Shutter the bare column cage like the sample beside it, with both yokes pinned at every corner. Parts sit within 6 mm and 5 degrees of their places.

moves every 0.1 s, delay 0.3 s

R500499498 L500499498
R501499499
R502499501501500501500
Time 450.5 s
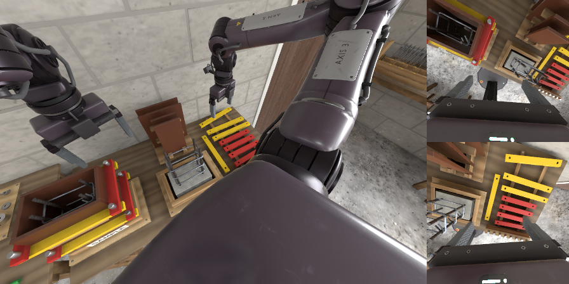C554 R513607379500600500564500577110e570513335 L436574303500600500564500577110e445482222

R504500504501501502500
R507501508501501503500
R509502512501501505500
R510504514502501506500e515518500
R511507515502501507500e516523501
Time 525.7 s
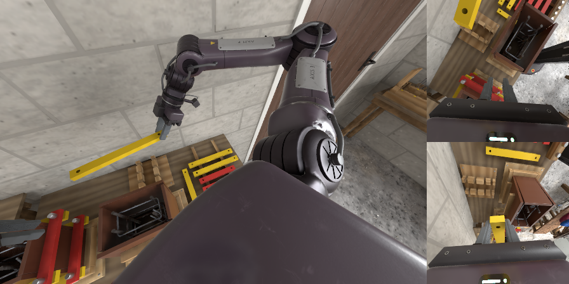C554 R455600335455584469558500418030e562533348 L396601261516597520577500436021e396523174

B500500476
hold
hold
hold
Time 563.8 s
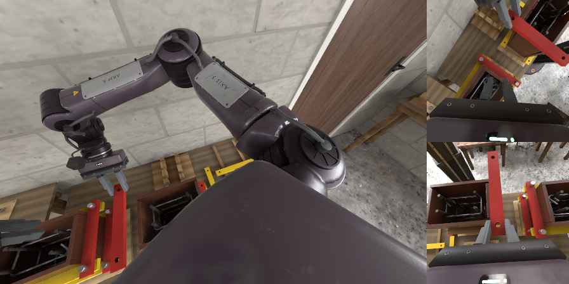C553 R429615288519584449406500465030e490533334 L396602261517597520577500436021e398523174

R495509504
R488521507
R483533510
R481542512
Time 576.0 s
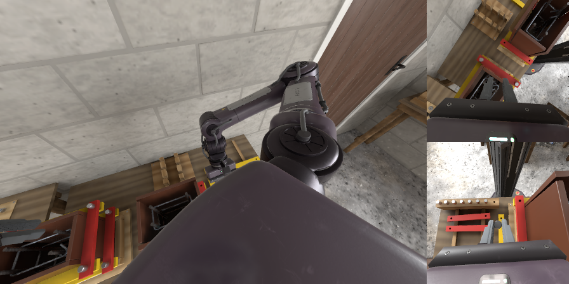C554 R515643300521585451409499459017e566554347 L396601261516597520577500436021e396523174

R475462516e475466506
R469456515500499500500e470460505
R458456512e459456502
R446460506500500500500e448451498
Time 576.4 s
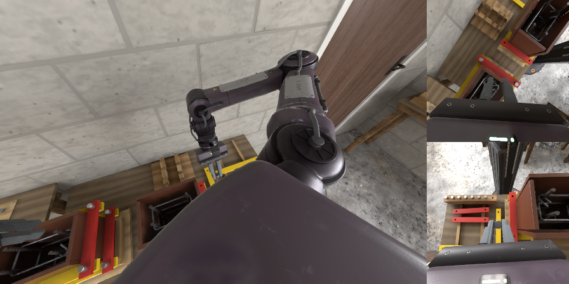C554 R507629309522585452409499458017e561547349 L396602261516597520577500436021e396522174

R438472498501502500500e439458493
R433486492e436477492
R432500485500502500500e435496492
R434512481499503501500e436507489
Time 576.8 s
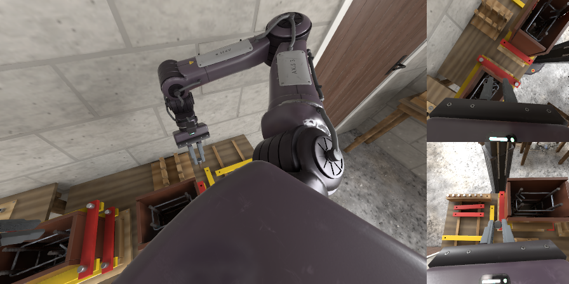C554 R488610314523585452410499457017e544527350 L396601261516597520577500436021e396522174

R439524478500503501500e440518488
R445534475500502501500e443528486
R457539475500502501500
R468540478500502501500
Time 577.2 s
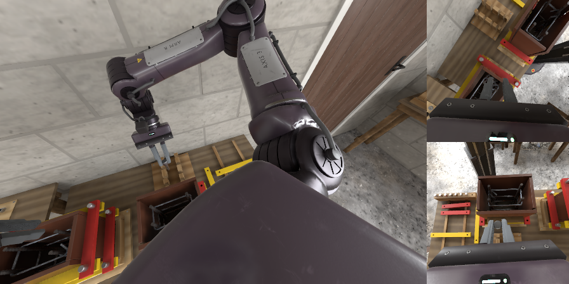C554 R459609309522585451408501460017e517522346 L396601261516597520577500436021e397522174

R479535483
R487530487500501501500
R492526489500502501500
R494523490
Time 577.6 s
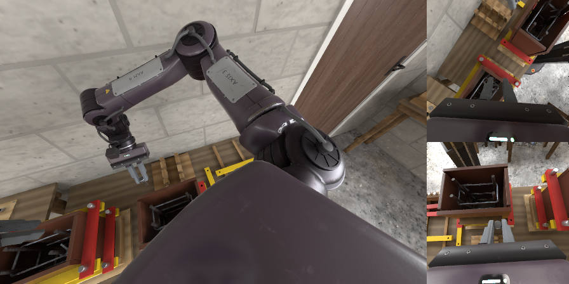C554 R439624299521585451407501462017e496533340 L396601261516597520577500436021e397522174

R494521491
R494521491
R495522491
R496521492
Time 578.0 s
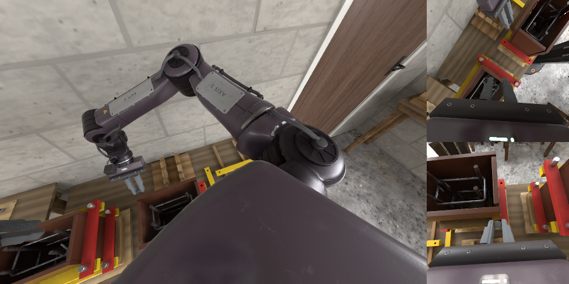C554 R433636294519585450407500464017e489542336 L396601261516597520577500436021e397522174

R498518493
R499515494500501501500
R499512495
R500508496
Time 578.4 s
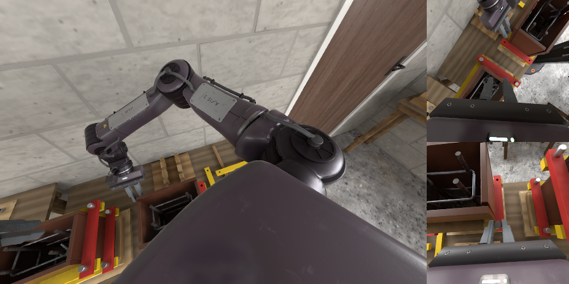C553 R430646290519585450407500464017e485548332 L396601261516597520577500436021e397522174

R501504498
hold
hold
hold
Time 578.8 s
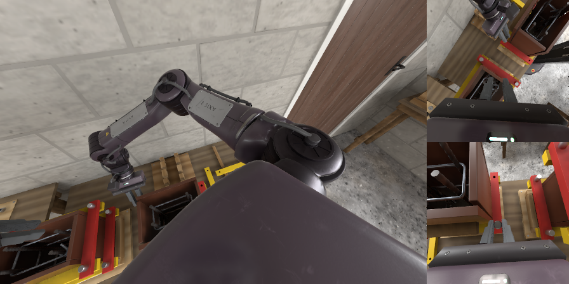C553 R429652288518585450406499465017e483552331 L396601261516597520577500436021e397522174

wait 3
R502499500
hold
hold
R504504502
R505509503500500499500
R505511502
R505512502
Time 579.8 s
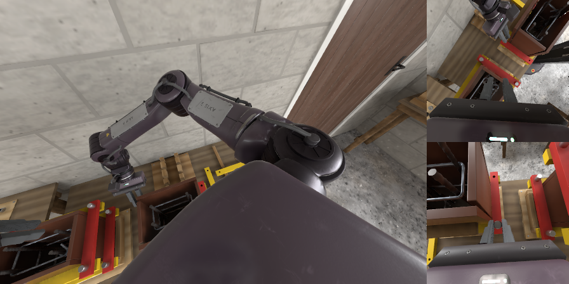C553 R429652288518585450406499465017e483553331 L396601261516597520577500436021e397522174

R502509501
R502508500
R502507500
R501507500
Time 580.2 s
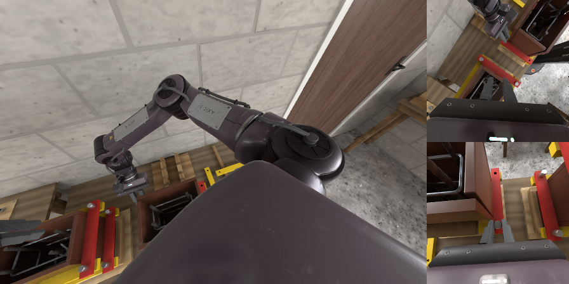C553 R430657289519585450407500465017e483555330 L396601261516597520577500436021e397522174

R501508500
R502509500
R502510500
R502511499
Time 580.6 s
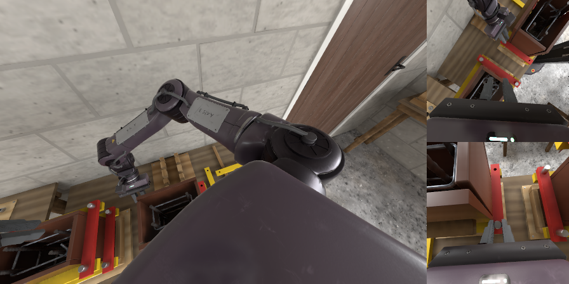C553 R430661289519585450406500465017e482558328 L396601261516597520577500436021e397522174

R502509499
R502506499
hold
hold
